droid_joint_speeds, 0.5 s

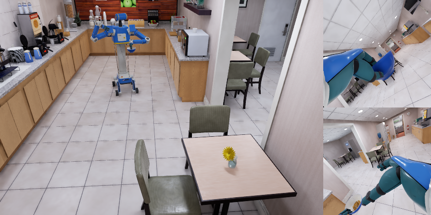R joints 37 65 19 114 -92 79 -104, 527 -260 1341, 22 86 -47, 97 -25 1, 96, tips 15 -12 123, 21 106 124, 4 106 125. L joints 39 53 -62 134 -22 -75 83, 545 81 1009, 69 -10 -72, -71 10 -69, 0, tips 16 -38 124, 21 -53 125, 5 -53 125. Torso joints 635. Base. Camera 4391 -628 2000, -83 28 -49, 31 95 1

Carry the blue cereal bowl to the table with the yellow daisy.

[0.00, 0.00, 0.00, 0.00, 0.00, 0.00, 0.00, 0.00, 0.000, 0.000, 0.000, 0.000, 0.000, 0.000, 0.000, 0.000, 0.000, 0.00, 0.00, 0.00, 0.00, 0.00, 0.00, 0.00, 1.00, 0.000, 0.000, 0.000, 0.000, 0.000, 0.000, 0.000, 0.000, 0.000, 0.000, 0.227, 0.000, 0.000]
